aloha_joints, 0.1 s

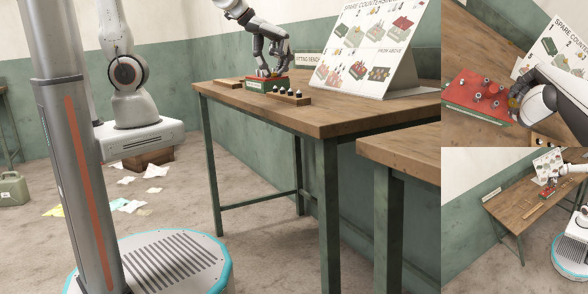R joints 33 -11 128 5 30 -26, 490 -226 930, 1 0 -100, 91 -41 1, 17, tips 16 47 175, 35 85 177, 8 85 178, -15 61 80, -32 59 72. Torso joints 400. Base. Camera -375 -1227 1058, 50 82 -28, 83 -55 -11
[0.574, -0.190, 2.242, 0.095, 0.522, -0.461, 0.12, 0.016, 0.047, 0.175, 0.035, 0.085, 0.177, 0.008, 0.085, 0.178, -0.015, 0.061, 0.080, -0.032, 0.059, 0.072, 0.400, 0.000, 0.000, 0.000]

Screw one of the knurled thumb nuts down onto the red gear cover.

[0.515, -0.198, 2.250, -0.216, 0.515, -0.007, 0.02, 0.028, 0.082, 0.162, 0.031, 0.068, 0.171, 0.008, 0.068, 0.170, -0.015, 0.061, 0.079, -0.030, 0.059, 0.073, 0.400, 0.000, 0.000, 0.000]
